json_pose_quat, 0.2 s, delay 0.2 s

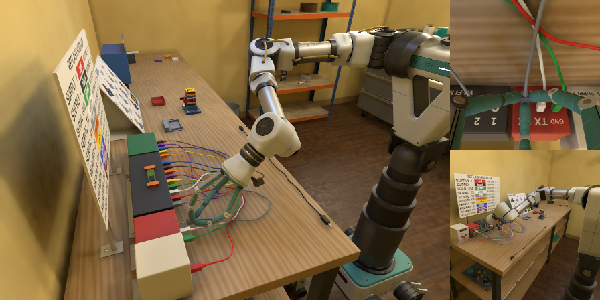R 740 8 53, 69 2 -72, 35 87 35, 8, tips 0 -11 199, 10 7 199, -7 4 198. Base. Camera 836 505 567, -28 -80 -53, -94 33 0
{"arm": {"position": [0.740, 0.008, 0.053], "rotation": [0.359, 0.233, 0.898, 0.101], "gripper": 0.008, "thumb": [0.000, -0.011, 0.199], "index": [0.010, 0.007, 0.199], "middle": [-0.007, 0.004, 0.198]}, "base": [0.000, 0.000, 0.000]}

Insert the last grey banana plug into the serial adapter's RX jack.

{"arm": {"position": [0.749, 0.009, 0.054], "rotation": [0.341, 0.231, 0.906, 0.099], "gripper": 0.000, "thumb": [0.000, -0.006, 0.198], "index": [0.005, 0.000, 0.197], "middle": [-0.007, 0.003, 0.198]}}
